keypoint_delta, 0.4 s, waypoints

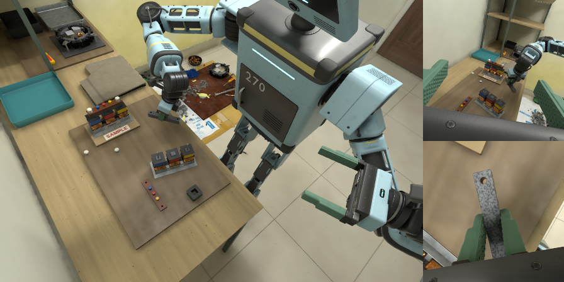R -129 770 671, -30 95 7, 23 0 97, 20. L 252 403 229, -86 7 51, 51 1 86, 110. Base. Camera 1709, 8 81 58, 100 -10 0

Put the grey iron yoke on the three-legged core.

R539450377516500476485500456 L500500500 B500500500
